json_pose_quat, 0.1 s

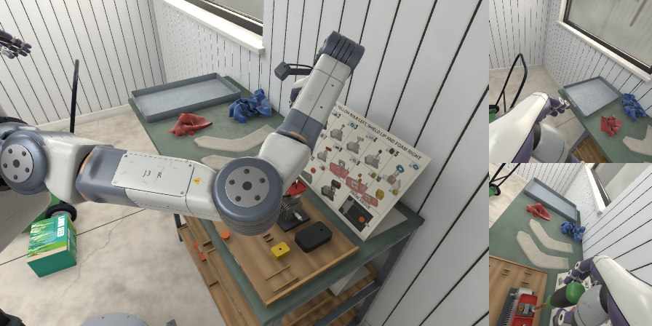R 443 -617 355, 1 -1 -100, 91 41 0, 38, tips 15 20 124, 24 74 126, 6 73 125, -10 40 65, -21 39 58. L 518 272 437, 25 -72 -64, -91 -41 11, 96, tips 15 12 123, 21 -106 124, 4 -106 125, -13 -107 122, -28 -104 102. Camera -219 -630 739, 75 18 -63, 23 -97 0
{"right": {"position": [0.443, -0.617, 0.355], "rotation": [0.007, 0.541, 0.841, -0.002], "gripper": 0.038, "thumb": [0.015, 0.020, 0.124], "index": [0.024, 0.074, 0.126], "middle": [0.006, 0.073, 0.125], "ring": [-0.010, 0.040, 0.065], "little": [-0.021, 0.039, 0.058]}, "left": {"position": [0.518, 0.272, 0.437], "rotation": [0.268, 0.773, -0.473, 0.327], "gripper": 0.096, "thumb": [0.015, 0.012, 0.123], "index": [0.021, -0.106, 0.124], "middle": [0.004, -0.106, 0.125], "ring": [-0.013, -0.107, 0.122], "little": [-0.028, -0.104, 0.102]}}

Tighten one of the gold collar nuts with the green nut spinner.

{"right": {"rotation": [0.001, 0.322, 0.947, -0.001], "index": [0.024, 0.074, 0.125], "ring": [-0.010, 0.040, 0.066], "little": [-0.021, 0.039, 0.059]}, "left": {"position": [0.518, 0.273, 0.437]}}
